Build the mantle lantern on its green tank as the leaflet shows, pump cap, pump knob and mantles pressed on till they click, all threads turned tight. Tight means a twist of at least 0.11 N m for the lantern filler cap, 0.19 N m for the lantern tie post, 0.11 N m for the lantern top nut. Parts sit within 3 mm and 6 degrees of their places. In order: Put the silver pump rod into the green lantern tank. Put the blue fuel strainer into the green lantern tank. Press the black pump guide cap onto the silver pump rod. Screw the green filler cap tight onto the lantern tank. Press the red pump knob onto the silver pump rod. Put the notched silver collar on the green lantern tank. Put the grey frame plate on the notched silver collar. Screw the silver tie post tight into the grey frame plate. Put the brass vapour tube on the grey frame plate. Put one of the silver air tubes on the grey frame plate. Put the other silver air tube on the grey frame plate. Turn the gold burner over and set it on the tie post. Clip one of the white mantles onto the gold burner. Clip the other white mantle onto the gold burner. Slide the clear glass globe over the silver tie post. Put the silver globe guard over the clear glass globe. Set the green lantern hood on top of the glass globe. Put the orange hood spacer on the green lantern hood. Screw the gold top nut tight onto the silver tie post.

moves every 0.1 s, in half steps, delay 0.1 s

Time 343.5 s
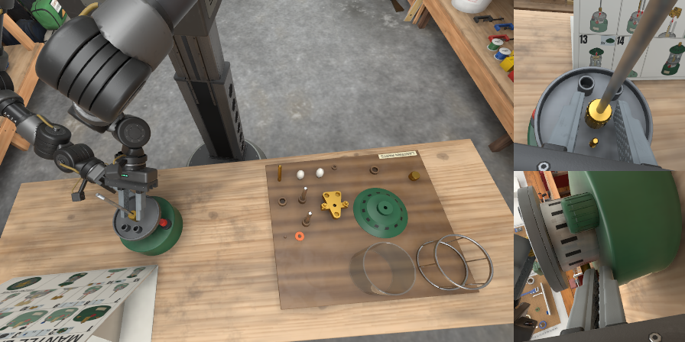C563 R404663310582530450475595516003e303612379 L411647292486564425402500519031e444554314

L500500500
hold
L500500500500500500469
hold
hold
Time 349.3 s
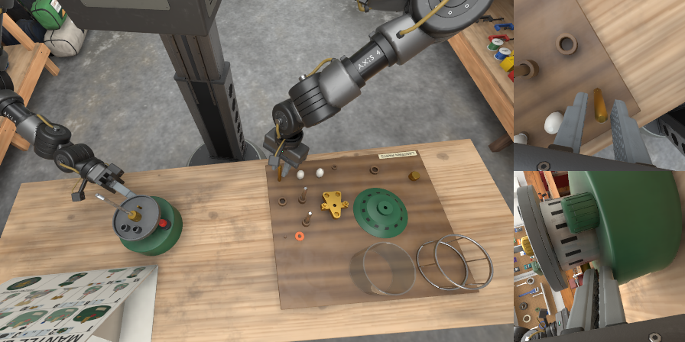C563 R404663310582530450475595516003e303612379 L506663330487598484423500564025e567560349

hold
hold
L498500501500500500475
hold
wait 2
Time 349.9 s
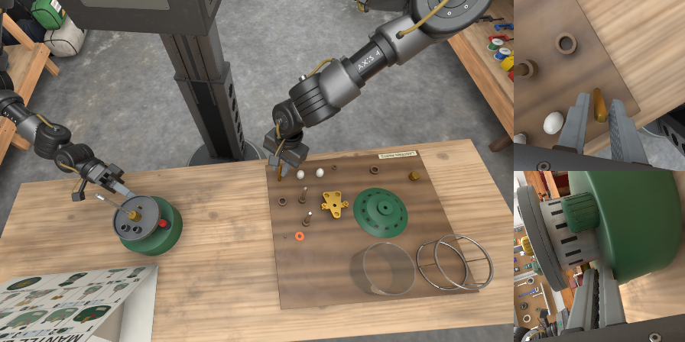C563 R404663310582530450475595516003e303612379 L506664330487598484423500563014e567560349

hold
hold
L499492498
L499478498
L499468498
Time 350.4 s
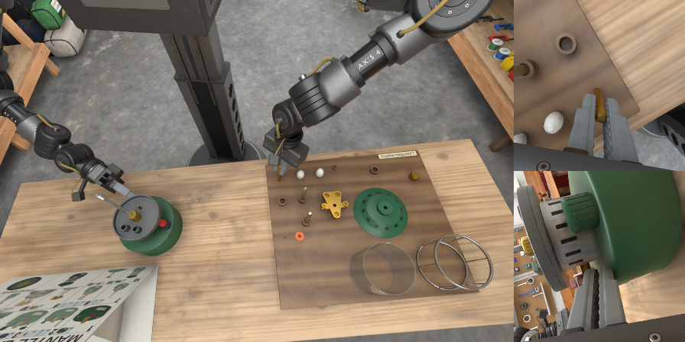C563 R404663310582530450475595516003e303612379 L506662330487598484423500564010e567560349

L500464500
L495458498
L484448494
L456448485
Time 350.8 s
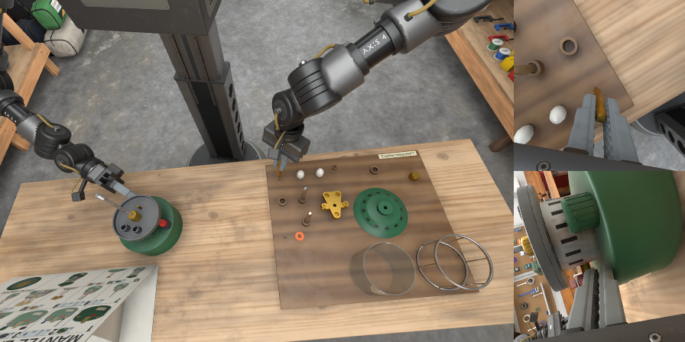C563 R404663310582530450475595516003e303612379 L505654330487598484423500563010e569557351

L419458473
L390466462e395476368
L378468459e368468367
L373468459
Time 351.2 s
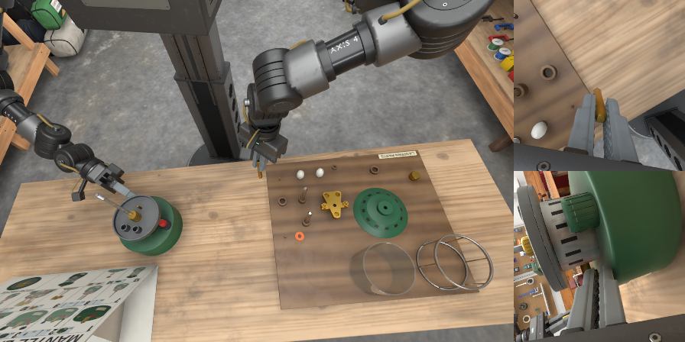C563 R404663310581530450475595516003e303612379 L488646324487598484423500563010e557552334

L372468462500498500500
L374468461
L376468460
L373468459e366464454
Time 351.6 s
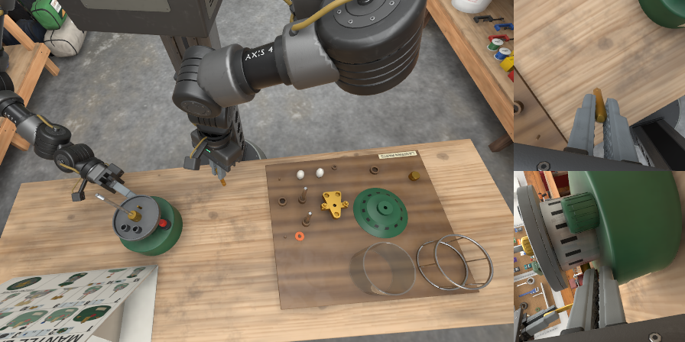C563 R404663310582530450475595516003e302613379 L463639317487598484422500563010e528546313

L373468459
L375468458
L380470463
L387470464
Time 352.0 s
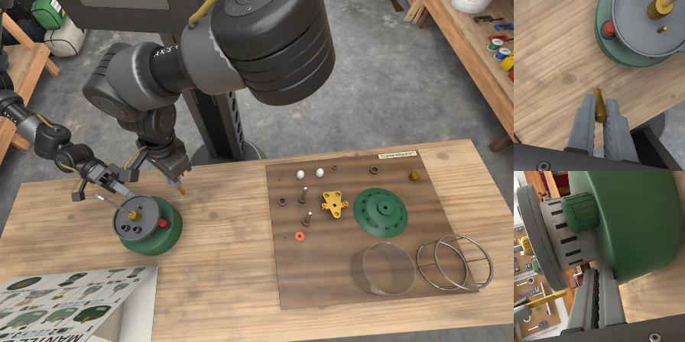C563 R404663310582530450475596516003e303612379 L438633308487598484422500563010e502539306

L397472468
L414478471498498501500e427482503
L427484476
L448498482
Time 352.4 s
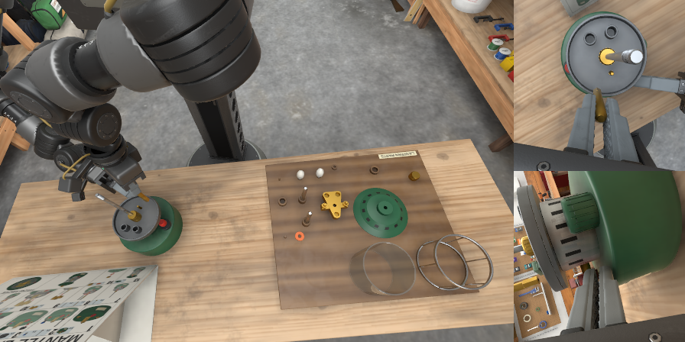C563 R404663310582530450475596516003e303612379 L418628302487598484422500562010e484536305

L471512489
L489518494
L497512499
hold
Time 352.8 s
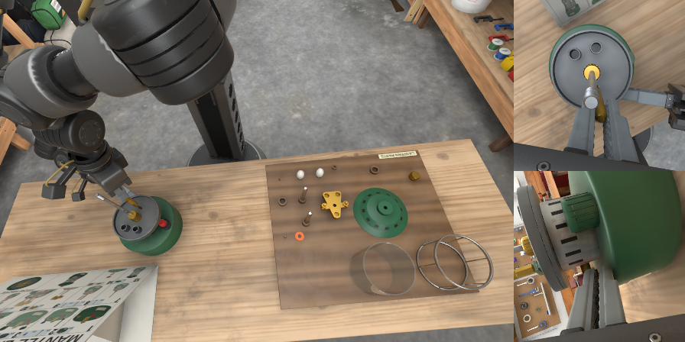C563 R404663310582530450475595516003e303613379 L412630300487598483422500562010e477537305

hold
hold
L499504498502500499500
L499508498
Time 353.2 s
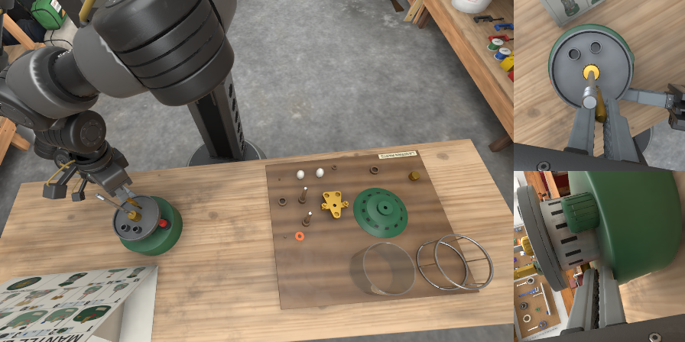C563 R404663310582530450475595516003e303612379 L412630301487598483422500562010e476538305

L499510498
L500510500
L500510500
L500510500
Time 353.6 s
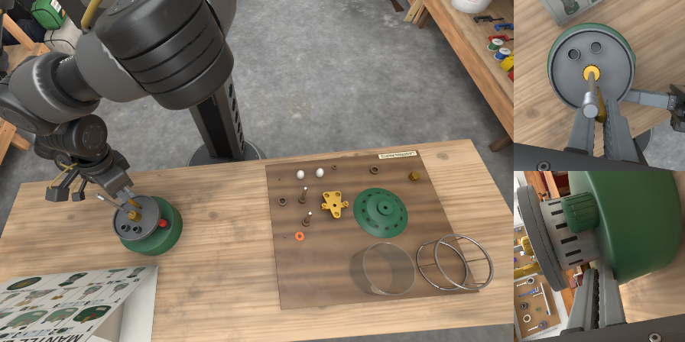C563 R404663310582530450475595516003e303612379 L412632300487598484422500562010e476539305

L500514500
L500518500
L500518500
L502514499
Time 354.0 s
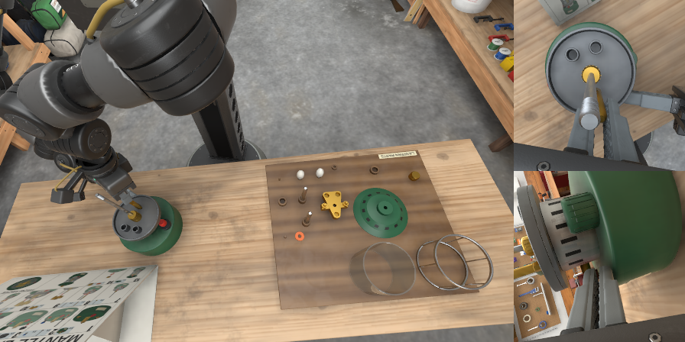C563 R404663310582530450475595516003e303612379 L412635300487598484422500562010e476541305

L503508501
hold
hold
L500504500502500499516
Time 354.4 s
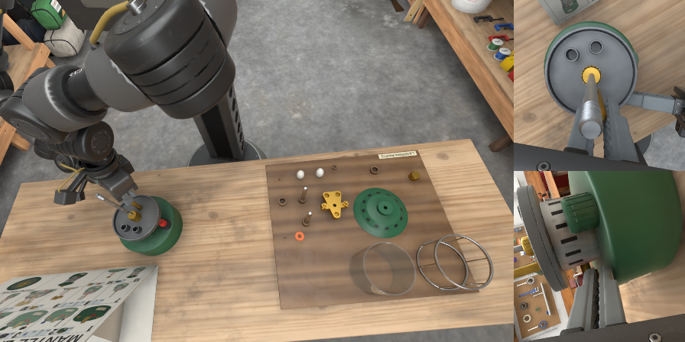C563 R404663310582530450475595516003e303612379 L412636300487598484422500562010e476542305

hold
hold
L500500500
L500486500
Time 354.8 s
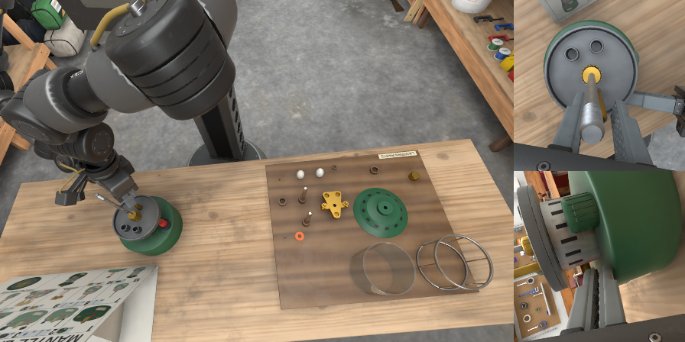C563 R404663310582530450475595516003e303612379 L412637300487598484422500562026e476543305

L500462500
L509438500500498500500
L525422502503494501500
L557440505507484501500e563452502
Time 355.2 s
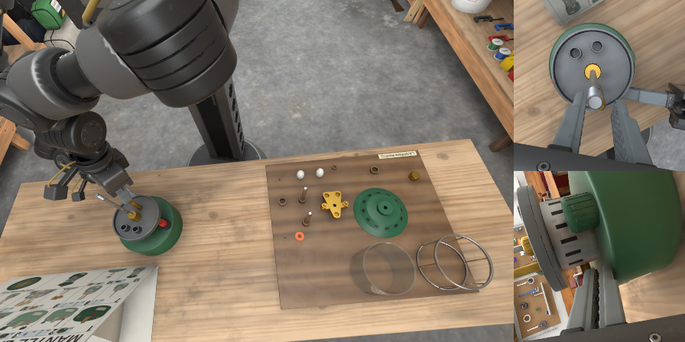C563 R404663310582530450475596516003e303613379 L413628301487598484421499561026e477538305

L595484511513476500500e592484499
L623522514516470501500e613514501
L634536513518466501500
L633536516518466501500
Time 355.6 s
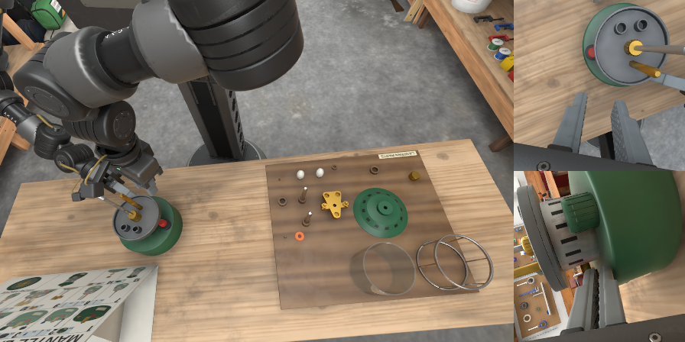C563 R404663310582530450475596516003e303612379 L433625303488599490412494546026e494534306

L631538517517466499500
L631536517517466499500
L630536515516466497500
L630536515516466497500e613522549
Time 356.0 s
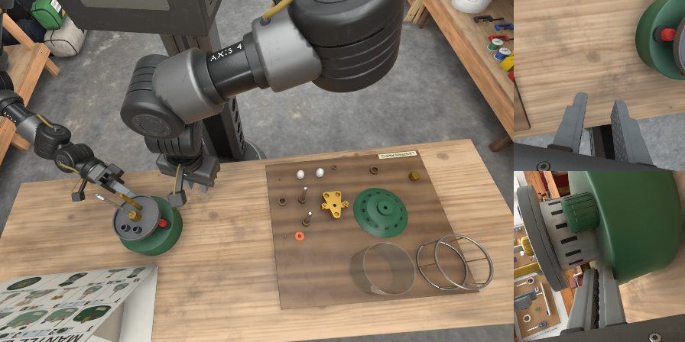C563 R404663310582530450475595516003e303612379 L460633306489599500403490523026e520540310

L631536517515468495500e606518555
L630534515515468495500e600516560
L633536516515466495500e594518565
L628536516515466493500
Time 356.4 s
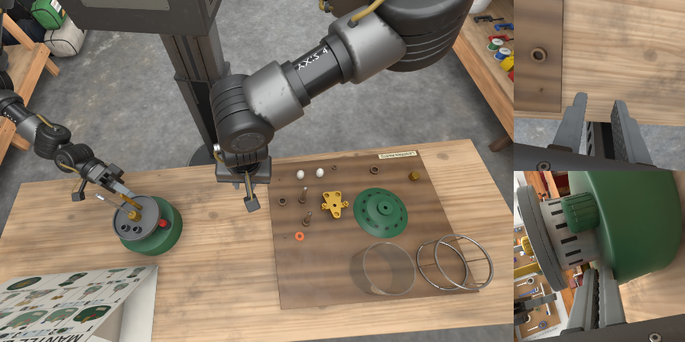C563 R404663310582530450475595516003e303612379 L487640309491599508400491499026e542545321

L624532516515468493500
L614530514515472493500
L597526510510476493500
L579522510508480494500
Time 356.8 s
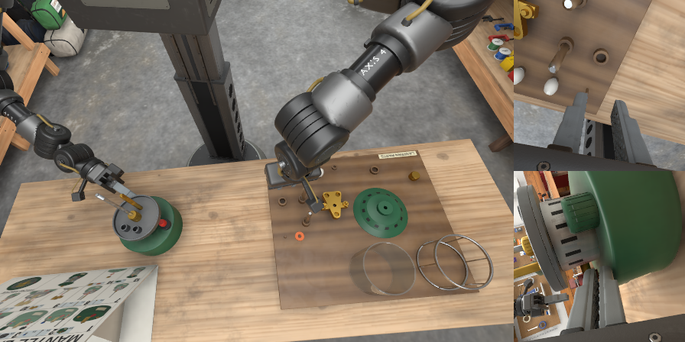C563 R404663310581530450475595516003e303612379 L511647312492598516403496477026e556548334

L561516507506484495500
L539510504505490496500
hold
L502500499
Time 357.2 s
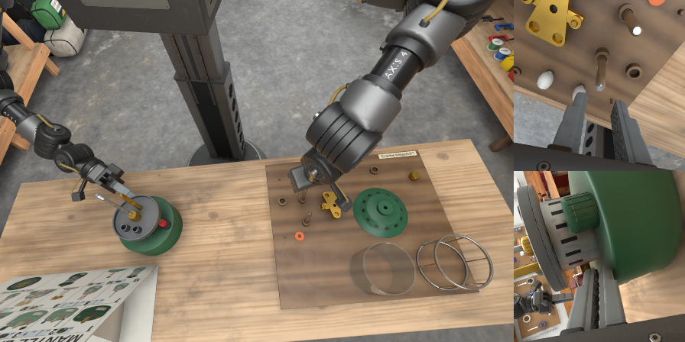C563 R404663310581530450475595516003e303612379 L522650314493598520406500467026e561550339

hold
hold
L499522498
L499542498
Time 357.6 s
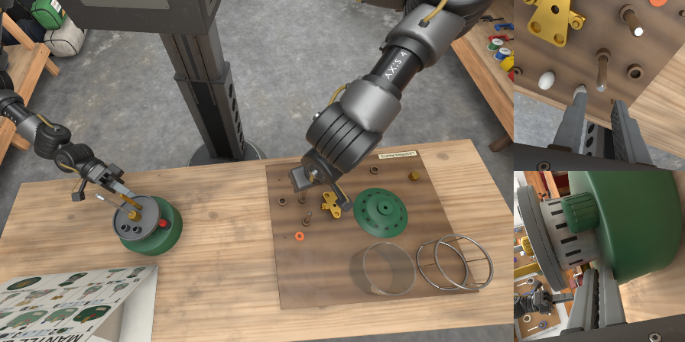C563 R404663310582530450475595516003e303612379 L522650314493598519406500467026e561550339

L500554500e486518484
L499552498
L499542498
L500532500
